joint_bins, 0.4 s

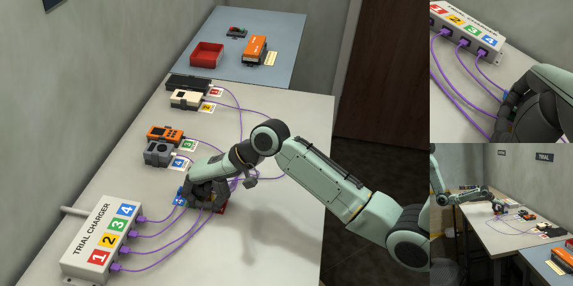R joints -7 8 101 19 -72 -17, 610 161 852, 1 14 -99, 89 45 7, 0, tips 23 47 128, 26 61 130, 8 52 79, -13 50 71. Torso joints 675. Base. Camera 84 643 1620, 56 -55 -62, -70 -71 1

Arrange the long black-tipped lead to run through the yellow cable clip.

126 127 129 128 128 127 0 128 128 128 128 128 128 128 130 126 128 129 126 128 128 128 128
